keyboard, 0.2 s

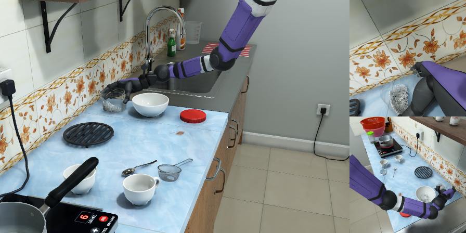R -249 597 1532, -54 50 -68, -78 0 63, 93, tips 14 -22 116, 22 116 112, 4 115 117, -13 114 114, -28 110 93. Base. Camera 645, 1 40 91, 100 -2 0

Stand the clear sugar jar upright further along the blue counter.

> d3 r4 w5 little 0 2 -2
